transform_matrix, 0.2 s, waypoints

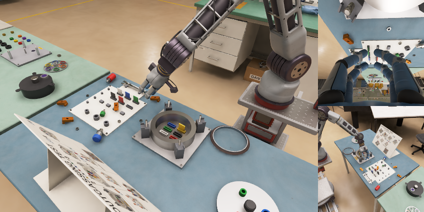R 706 -424 122, -1 -51 -86, 100 0 -1, 13, tips 18 -15 147, 18 14 147, -18 15 147, -18 -15 147. Base. Camera 1280 47 665, -62 -45 -64, -60 80 2
matrix: -0.007 1.000 -0.008 0.706 0.859 0.002 -0.512 -0.424 -0.512 -0.011 -0.859 0.122; gripper: 0.013; thumb: 0.018 -0.015 0.147; index: 0.018 0.014 0.147; middle: -0.018 0.015 0.147; ring: -0.018 -0.015 0.147
base: 0.000 0.000 0.000

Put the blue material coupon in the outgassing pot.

matrix: -0.011 1.000 -0.011 0.698 0.858 0.004 -0.514 -0.480 -0.514 -0.015 -0.858 0.112; thumb: 0.018 -0.014 0.147; index: 0.018 0.015 0.147
